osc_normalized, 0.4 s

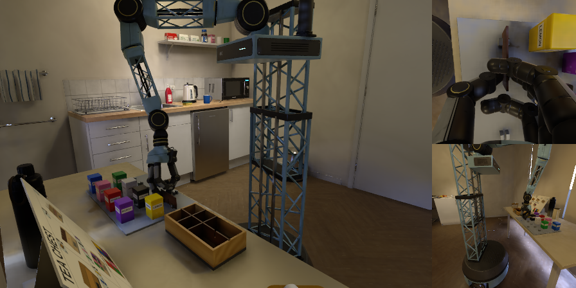R 495 123 52, 4 37 -93, 95 28 15, 13, tips 0 -13 176, 30 -15 154, 0 23 178, -30 -23 134. Base. Camera 648 1061 481, -35 -90 -25, -93 37 -2

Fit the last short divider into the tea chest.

[0.000, 0.000, 0.000, 0.000, 0.000, 0.000, 1.00, 0.000, 0.044, -0.018, 0.000, 0.000, 0.000, 0.000, -0.102, -0.021, 0.000, 0.000, 0.000, 0.000, 0.000, 0.000]
